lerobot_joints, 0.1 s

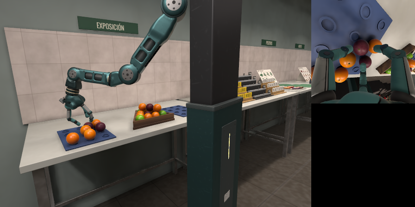R joints -40 32 68 6 -81 135, 475 281 82, 10 -39 -91, -16 -91 37, 60, tips 0 -38 152, 33 19 152, -33 19 152. Torso joints 798. Base. Camera -437 603 323, 72 -66 -19, -68 -73 -4
{"j1.pos": -40.4, "j2.pos": 31.6, "j3.pos": 68.1, "j4.pos": 5.8, "j5.pos": -80.6, "j6.pos": 135.4, "grip.pos": 40, "thumb_x.pos": 0.0, "thumb_y.pos": -37.9, "thumb_z.pos": 152.2, "index_x.pos": 33.1, "index_y.pos": 19.1, "index_z.pos": 152.2, "middle_x.pos": -33.0, "middle_y.pos": 19.0, "middle_z.pos": 152.2, "t1.pos": 797.5, "forward.pos": 0.0, "left.pos": 0.0, "turn_left.pos": 0.0}

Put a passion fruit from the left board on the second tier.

{"j1.pos": -40.0, "j2.pos": 31.2, "j3.pos": 64.5, "j4.pos": 6.1, "j5.pos": -76.6, "j6.pos": 134.5, "grip.pos": 37, "thumb_x.pos": 0.0, "thumb_y.pos": -35.9, "thumb_z.pos": 152.2, "index_x.pos": 30.6, "index_y.pos": 17.6, "index_z.pos": 152.2, "middle_x.pos": -30.5, "middle_y.pos": 17.5, "middle_z.pos": 152.2, "t1.pos": 797.5, "forward.pos": 0.0, "left.pos": 0.0, "turn_left.pos": 0.0}
